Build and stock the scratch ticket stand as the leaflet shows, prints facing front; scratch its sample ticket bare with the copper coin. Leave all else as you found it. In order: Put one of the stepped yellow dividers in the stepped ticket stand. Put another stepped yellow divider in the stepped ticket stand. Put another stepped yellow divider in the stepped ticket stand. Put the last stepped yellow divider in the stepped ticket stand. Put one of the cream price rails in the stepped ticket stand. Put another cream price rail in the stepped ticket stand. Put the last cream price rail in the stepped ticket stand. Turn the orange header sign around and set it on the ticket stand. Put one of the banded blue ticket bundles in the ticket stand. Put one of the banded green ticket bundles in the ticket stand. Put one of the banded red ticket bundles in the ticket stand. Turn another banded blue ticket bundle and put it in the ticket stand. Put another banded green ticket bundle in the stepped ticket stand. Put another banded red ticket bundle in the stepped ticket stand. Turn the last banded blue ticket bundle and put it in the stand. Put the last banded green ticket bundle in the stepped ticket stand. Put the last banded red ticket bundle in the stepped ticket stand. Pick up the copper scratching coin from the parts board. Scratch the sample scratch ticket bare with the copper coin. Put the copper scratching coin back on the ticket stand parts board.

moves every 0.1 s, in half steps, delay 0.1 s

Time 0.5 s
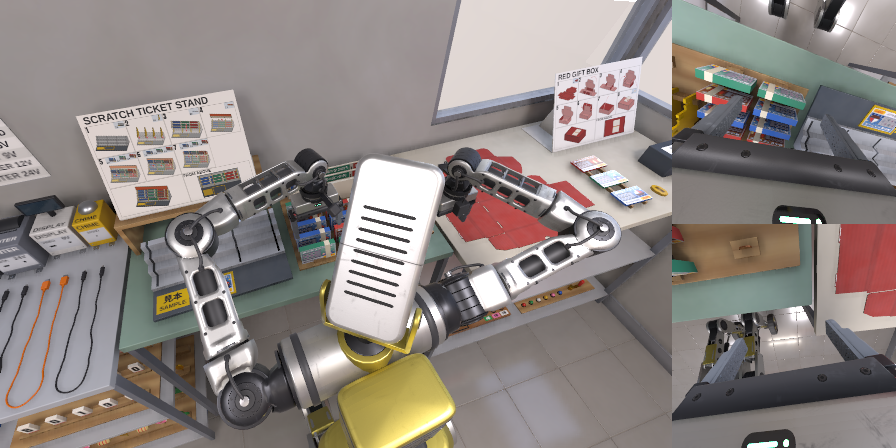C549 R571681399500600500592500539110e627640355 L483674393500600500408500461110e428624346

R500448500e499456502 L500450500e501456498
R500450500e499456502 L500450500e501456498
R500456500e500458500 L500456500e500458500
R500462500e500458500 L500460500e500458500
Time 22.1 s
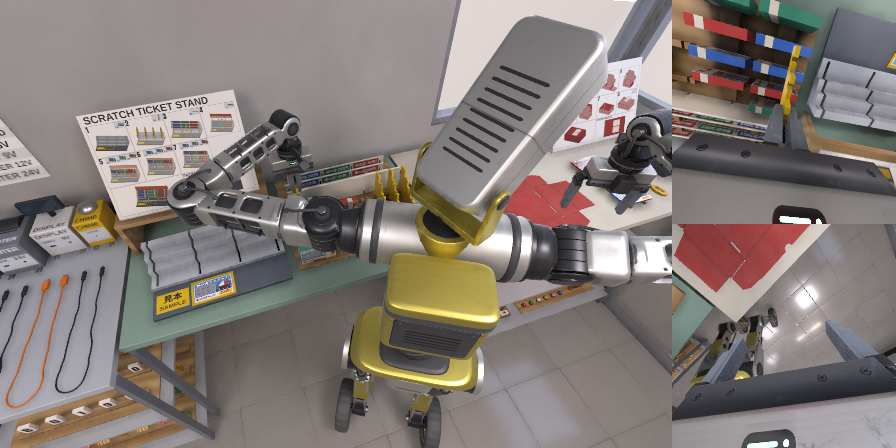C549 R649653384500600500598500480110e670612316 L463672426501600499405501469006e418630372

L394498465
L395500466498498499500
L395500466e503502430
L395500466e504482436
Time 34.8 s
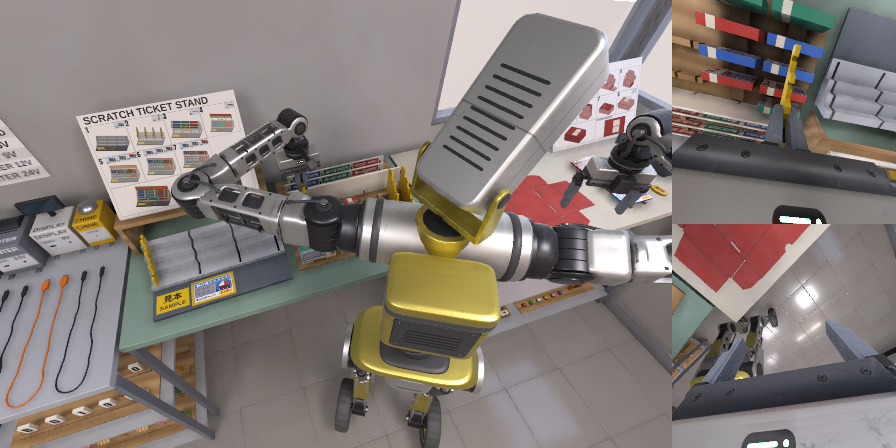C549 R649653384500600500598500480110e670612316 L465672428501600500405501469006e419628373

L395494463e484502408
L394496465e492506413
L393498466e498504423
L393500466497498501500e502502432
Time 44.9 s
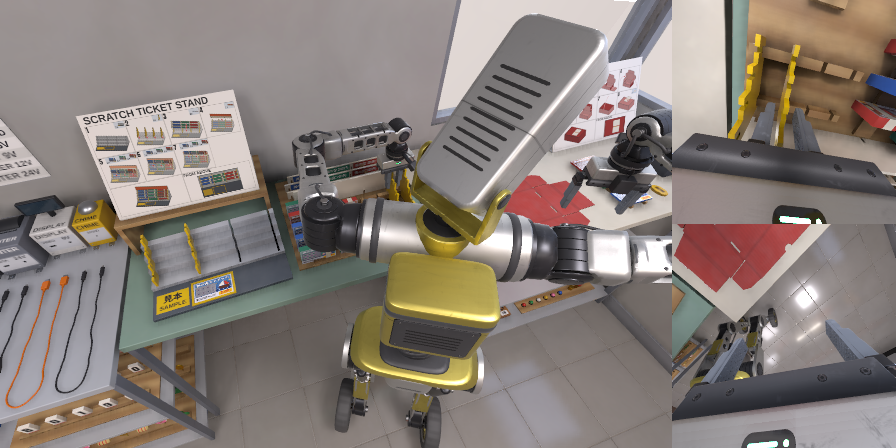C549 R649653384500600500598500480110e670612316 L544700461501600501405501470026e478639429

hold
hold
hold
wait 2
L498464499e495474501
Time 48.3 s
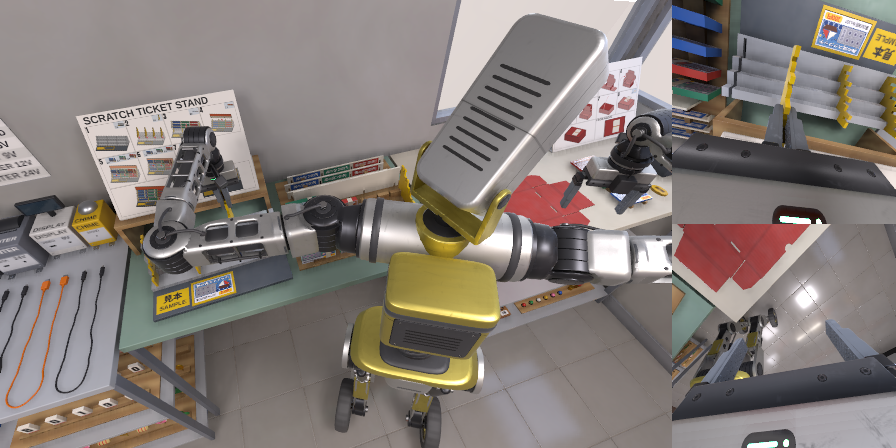C549 R649653384500600500598500480110e670612316 L416673413502600496406501467006e418630344

hold
hold
hold
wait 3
L503504499
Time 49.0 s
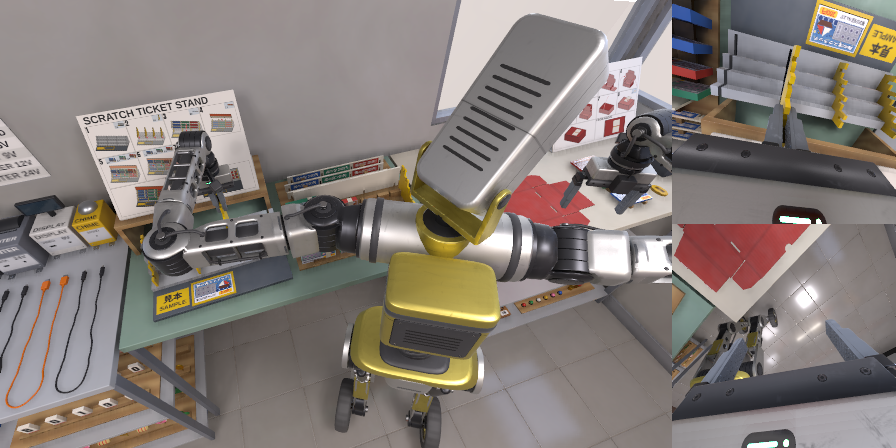C549 R649653384500600500598500480110e670612316 L413674412502600496406500467006e418630343

L503510499
L501512498
L500510500
L500508500
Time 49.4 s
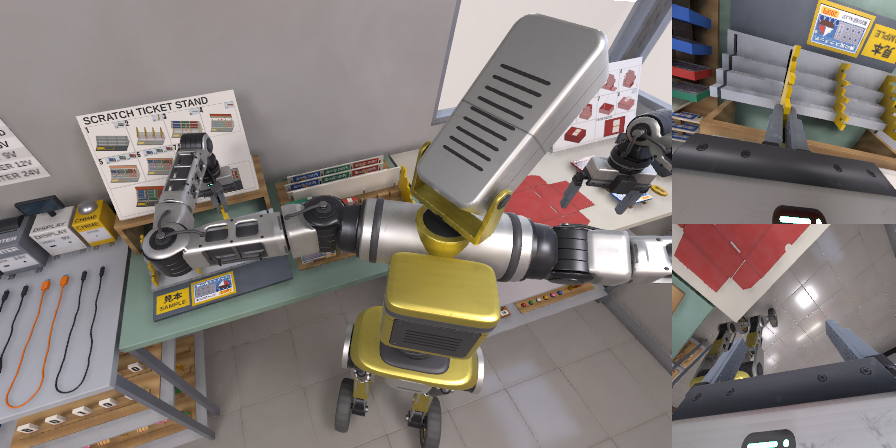C549 R649653384500600500598500480110e670612316 L414676412502600496406501467006e418630342

L500508500
hold
hold
hold
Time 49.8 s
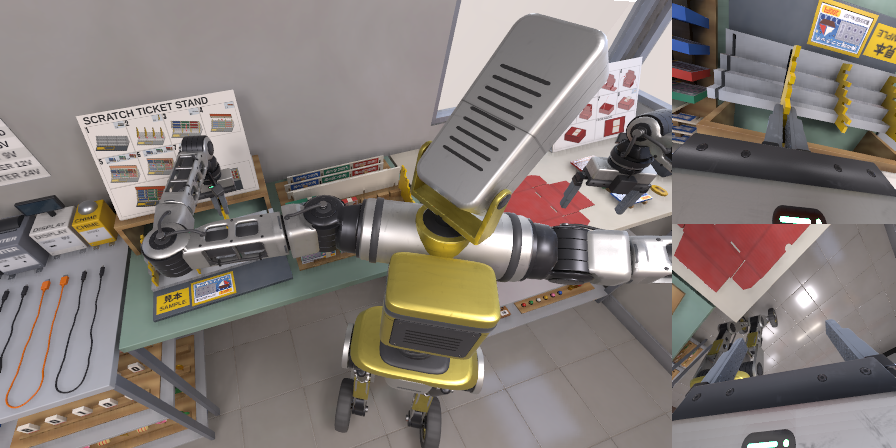C549 R649653384500600500598500480110e670612316 L414678412502600496406501467006e418630342

L502530501
L502562501
L500574500
L500568500e502506501
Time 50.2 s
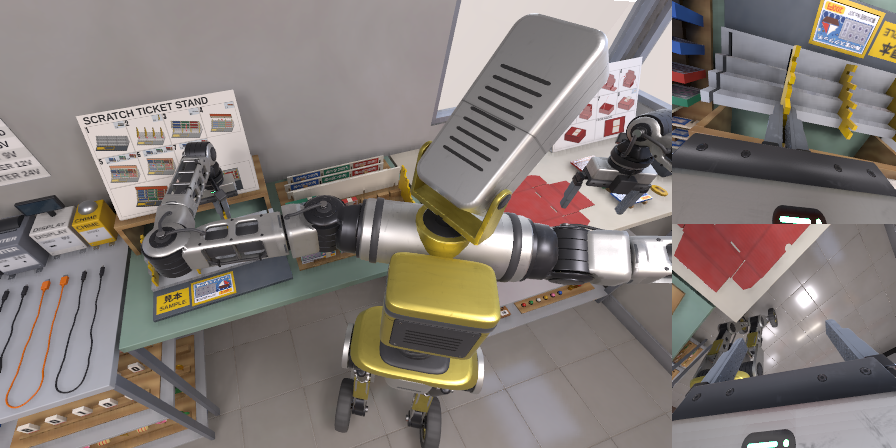C549 R649653384500600500598500480110e670612316 L414684412502600496406500467006e418630342

L500550500e501510503
L502528501e500504500
L500510504500498500500
L499502506
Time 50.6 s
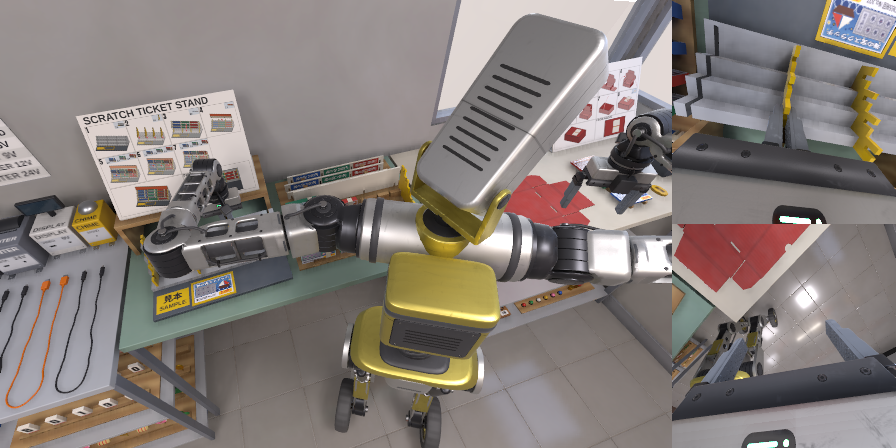C549 R649653384500600500598500480110e670612316 L414696412502600496406500467006e418631343

L501502503503500502500
L501502498510500503500
L502506497
L501508498
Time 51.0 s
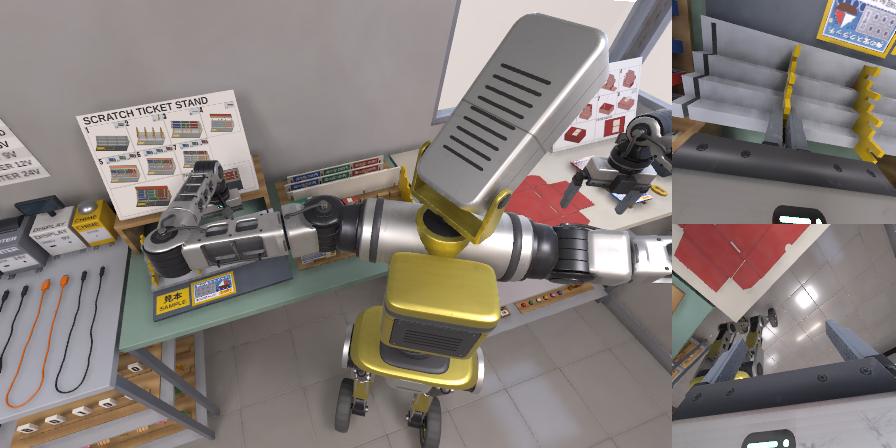C549 R649653384500600500598500480110e670612316 L414696412500600498406500466006e418631342

L500512500502500501500
L500510500
L500506500
hold
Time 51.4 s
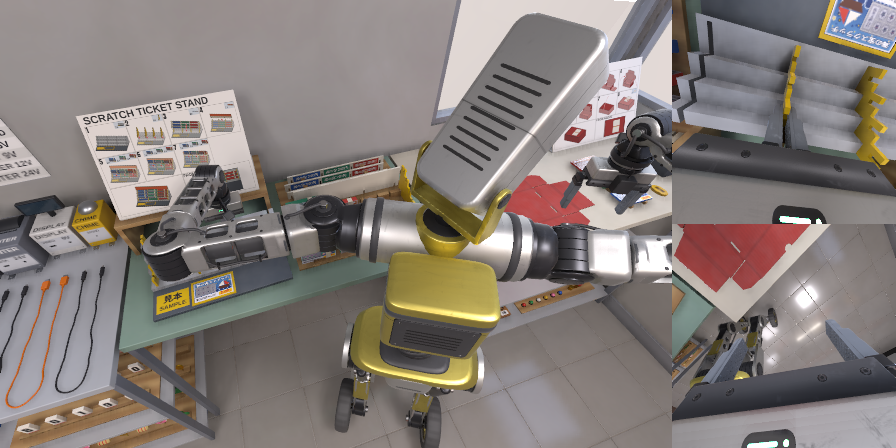C549 R649653384500600500598500480110e670612316 L414698412500600500406500466006e418631341

hold
L500502500501500498514
L500494500
L500464500500500500500
L502430501
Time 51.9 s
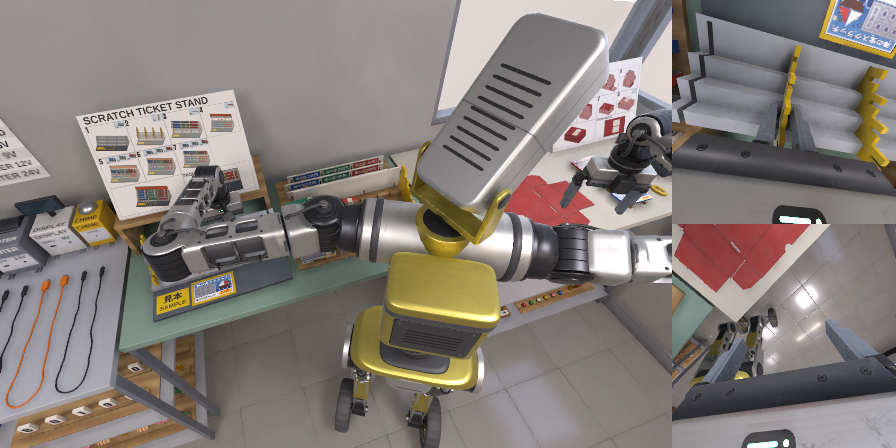C549 R649653384500600500598500480110e670612316 L414698412500600501406500466020e418631340

L510410503e499498497
L523410508e498504508
L554442522
L585478532
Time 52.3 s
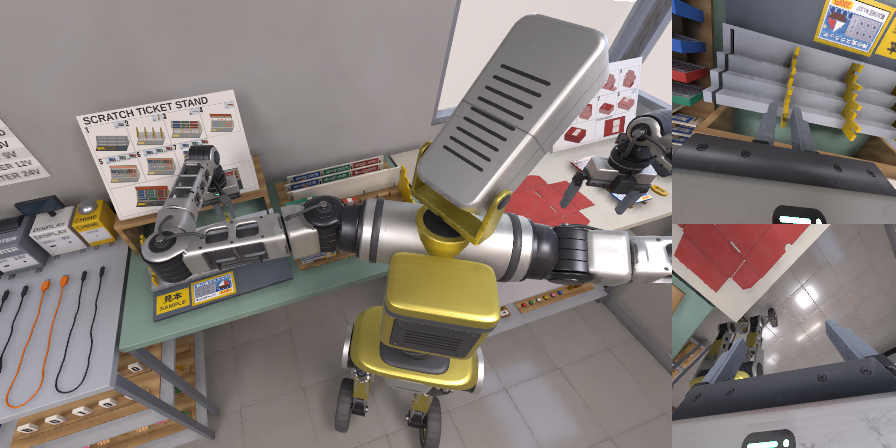C549 R649653384500600500598500480110e670612316 L416681412500600501406500466020e419631340

L601498537
L603504538
L603504538
L603504538501502498503
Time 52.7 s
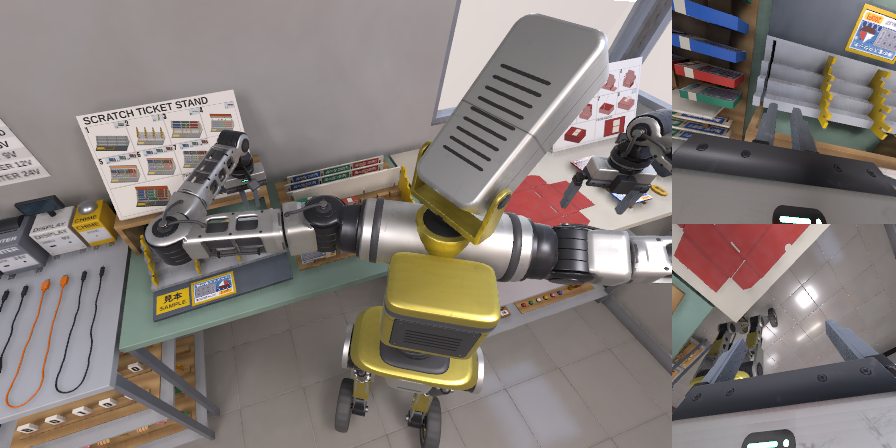C549 R649653384500600500598500480110e670612316 L436678420499600500406500466020e417629350

L603504538
L603504538
L602504540
L602504540
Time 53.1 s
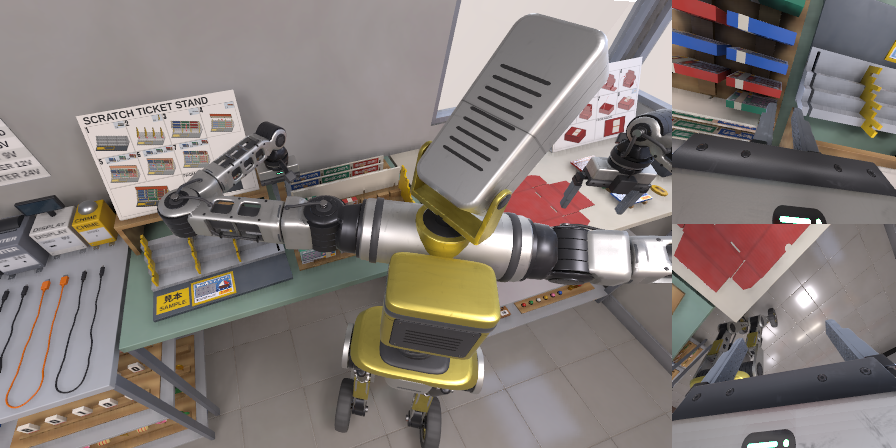C549 R649653384500600500598500480110e670612316 L459679428500600501406500467023e418629369

L602504540500502500500
Re500500500 L603504538e544496601
L601504537
L600502539501500498500
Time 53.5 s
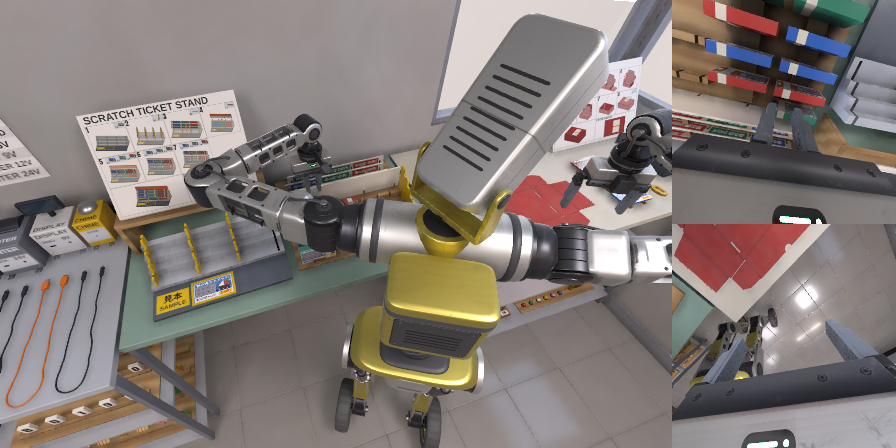C549 R649653384500600500598500480110e670612316 L481680436499600500405499468023e425629391

L601504537
L603504538
L602504540500502500500
L600502539e584496566
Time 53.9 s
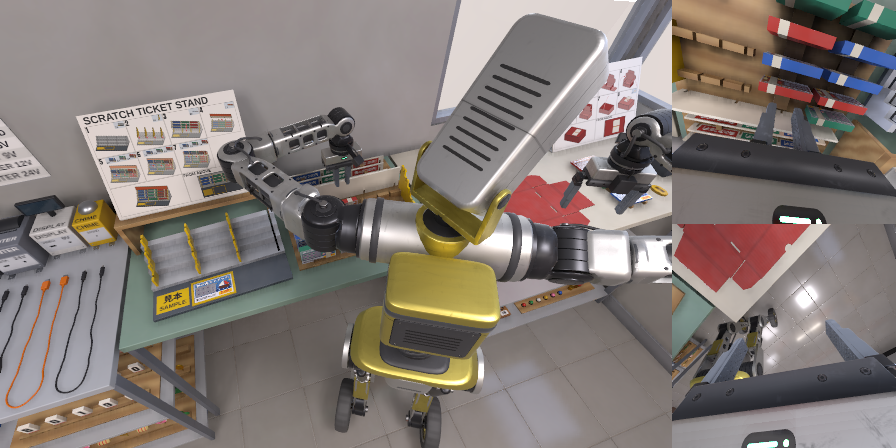C549 R649653384500600500598500480110e670612316 L503681445500600500405500468023e440629410

L601502537e585496557
L603504538501500498503e590500552
L603506538e595500543
L600504539501502498500
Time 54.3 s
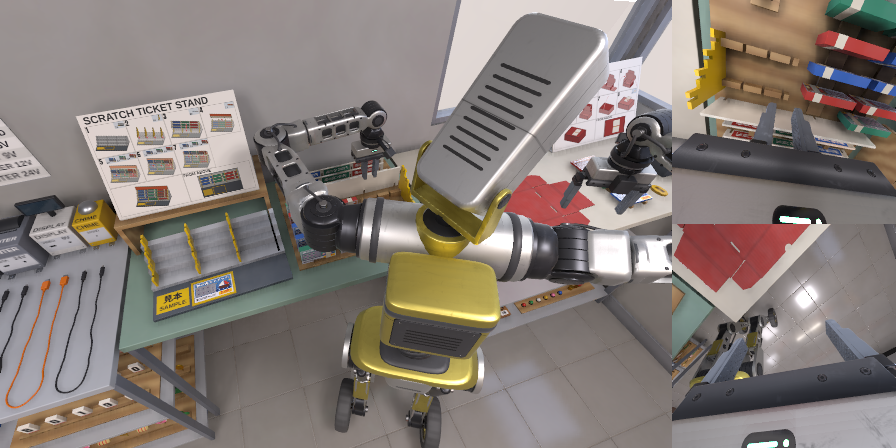C549 R649653384500600500598500480110e670612316 L525681453500600500405500469026e459629424

L600502539
L598502538
L583504531
L561504523
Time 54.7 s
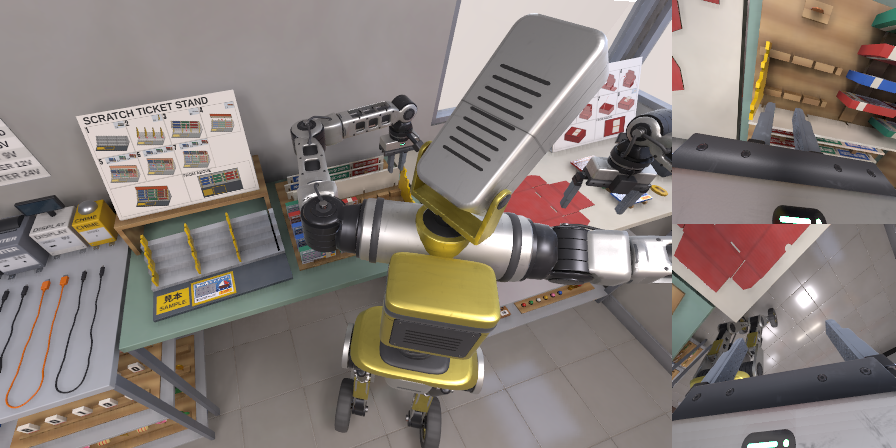C549 R649653384500600500598500480110e670612316 L547682461500600500405500469026e482629430

L532502513
hold
hold
hold
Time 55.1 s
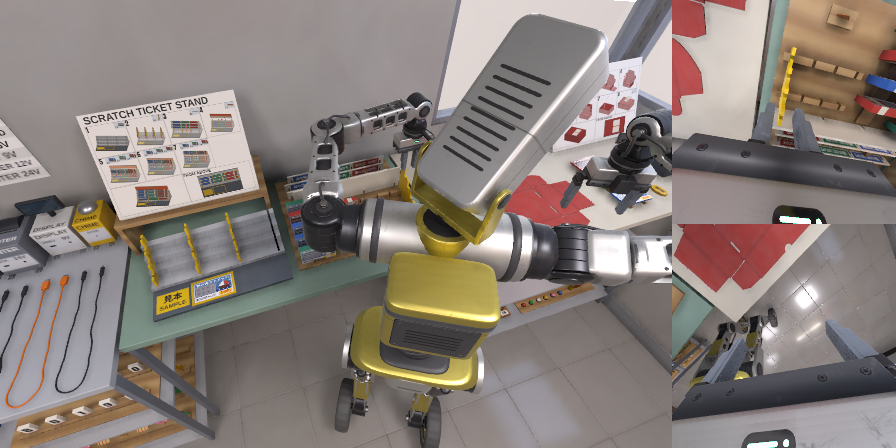C549 R649653384500600500598500480110e670612316 L556683464500600500405500469026e491630431

hold
L499524502
L499548502500502500500
L497562501e498524499
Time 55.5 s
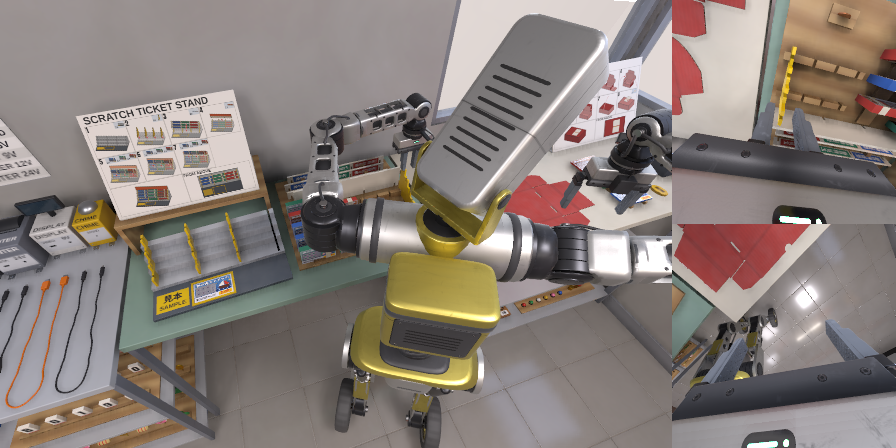C549 R649653384500600500598500480110e670612316 L556684464501600500405501469026e491631431

Re498494499 L500560500
L500550500
L500538500
L498522499
